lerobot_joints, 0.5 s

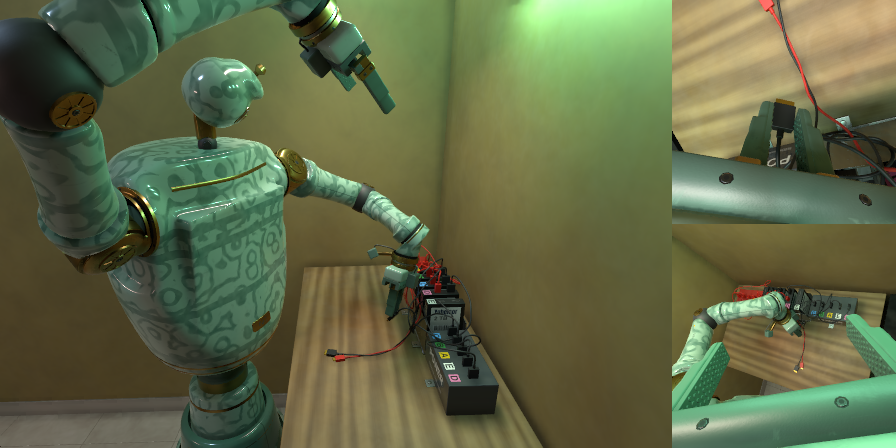R joints 144 26 -87 91 -68 76 4, 383 36 692, 23 68 -69, 80 -54 -27, 110. L joints 39 63 -50 117 110 -101 71, 357 272 149, -12 -23 -97, 9 97 -24, 21. Torso joints 364. Base. Camera 645 -542 700, -46 82 -34, 88 48 -2
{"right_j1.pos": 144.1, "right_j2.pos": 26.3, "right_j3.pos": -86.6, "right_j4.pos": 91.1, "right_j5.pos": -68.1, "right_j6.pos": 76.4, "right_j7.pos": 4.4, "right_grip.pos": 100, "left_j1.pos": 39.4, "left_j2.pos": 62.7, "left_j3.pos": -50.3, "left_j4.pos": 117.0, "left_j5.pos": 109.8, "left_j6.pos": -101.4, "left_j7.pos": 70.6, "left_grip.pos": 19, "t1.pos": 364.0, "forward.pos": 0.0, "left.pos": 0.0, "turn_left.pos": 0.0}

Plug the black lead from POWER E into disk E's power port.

{"right_j1.pos": 144.2, "right_j2.pos": 26.3, "right_j3.pos": -86.6, "right_j4.pos": 91.0, "right_j5.pos": -68.0, "right_j6.pos": 76.5, "right_j7.pos": 4.3, "right_grip.pos": 100, "left_j1.pos": 40.8, "left_j2.pos": 65.2, "left_j3.pos": -44.7, "left_j4.pos": 119.5, "left_j5.pos": 108.7, "left_j6.pos": -106.0, "left_j7.pos": 52.8, "left_grip.pos": 0, "t1.pos": 363.1, "forward.pos": 0.0, "left.pos": 0.0, "turn_left.pos": 0.0}
